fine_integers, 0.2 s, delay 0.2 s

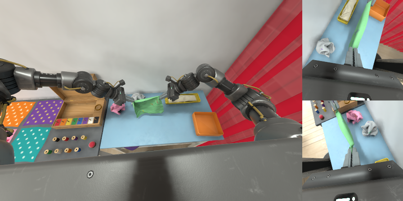R 494 -107 292, 12 63 -77, 98 -18 0, 2. L 494 89 283, 11 -65 -76, -99 -17 0, 2. Base. Head -5 57. Camera 120 -6 839, 54 -5 -84, -9 -100 0
49353,-10696,29238,-19980,-16675,-7312,193,49383,8885,28308,19785,-16592,7336,247,0,0,0,-855,9953

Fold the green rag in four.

46928,-11228,29058,-19900,-16751,-7276,0,47035,8386,28269,19735,-16699,7273,30,1,0,5,-830,9956
